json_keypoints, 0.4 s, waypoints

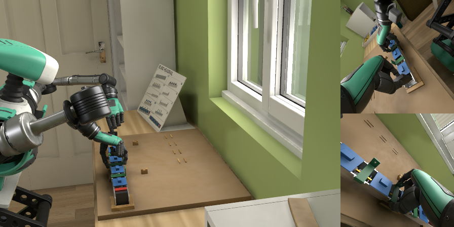R 434 30 64, 11 -14 -98, 99 1 11, 32, tips 13 14 124, 15 76 125, 6 45 62, -10 43 56, -22 42 51. L 433 230 116, 7 -1 -100, -1 100 -1, 0, tips 15 -36 124, 16 -58 125, 7 -45 63, -10 -43 56, -22 -42 51. Base. Camera 395 -1399 686, 16 94 -30, 98 -18 -4
{"right": {"points": [420.5, 47.5, 181.8, 408.3, 30.0, 60.9, 459.7, 30.6, 66.7], "thumb": [13.1, 14.0, 124.2], "index": [14.5, 76.4, 125.2], "middle": [6.2, 45.0, 62.5], "ring": [-10.1, 43.3, 55.7], "little": [-21.8, 41.7, 51.1]}, "left": {"points": [424.3, 231.2, 235.5, 433.1, 240.5, 115.8, 433.3, 220.2, 116.0], "thumb": [15.3, -36.0, 124.1], "index": [15.8, -57.7, 125.5], "middle": [6.8, -44.8, 62.9], "ring": [-10.1, -43.0, 55.9], "little": [-22.1, -42.1, 50.9]}, "base": [0.0, 0.0, 0.000]}

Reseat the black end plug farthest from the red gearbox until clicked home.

{"right": {"points": [420.4, 47.0, 178.6, 415.3, 29.4, 58.6, 451.9, 29.8, 62.6], "thumb": [14.7, 35.0, 121.2], "index": [17.3, 56.5, 121.0], "middle": [6.1, 45.1, 62.5], "ring": [-10.4, 42.8, 55.8], "little": [-21.3, 41.2, 51.5]}, "left": {"points": [424.7, 233.2, 234.1, 433.7, 242.4, 114.3, 433.9, 222.3, 114.5], "thumb": [16.1, -48.8, 119.7], "index": [17.7, -45.0, 120.7], "ring": [-10.5, -42.8, 55.7], "little": [-21.5, -41.4, 50.7]}, "base": [0.0, -0.1, 0.000]}
